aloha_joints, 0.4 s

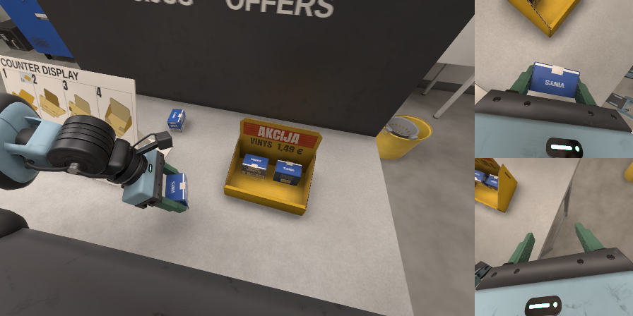R joints 146 107 -105 136 -88 69 0, 385 -396 1001, 51 28 -81, 50 -87 1, 80. L joints 129 70 -116 140 -101 49 4, 371 191 894, 18 -44 -88, -93 -38 0, 70. Torso joints 401. Base. Head 12 52. Camera 189 16 1299, 60 13 -79, 21 -98 0
[2.248, 1.213, -2.020, 2.446, -1.763, 0.859, 0.068, 0.64, 2.544, 1.871, -1.839, 2.371, -1.528, 1.197, -0.001, 0.73, 0.401, 0.000, 0.000, 0.000, 0.208, 0.909]

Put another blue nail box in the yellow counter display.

[2.243, 0.980, -1.974, 2.454, -2.029, 0.951, 0.751, 0.54, 2.548, 1.871, -1.833, 2.371, -1.523, 1.201, -0.001, 0.73, 0.400, 0.000, 0.000, 0.000, 0.209, 0.909]
